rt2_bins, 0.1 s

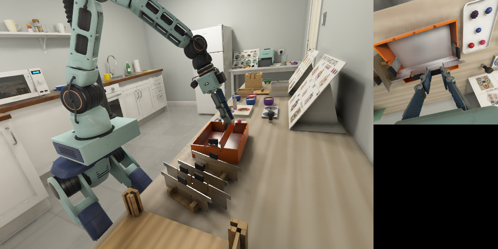R 487 267 116, 36 8 -93, -9 99 4, 29. Base. Camera 715 -364 366, -52 77 -37, 85 51 -13

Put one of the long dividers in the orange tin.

0 127 128 125 125 127 128 222 128 128 128
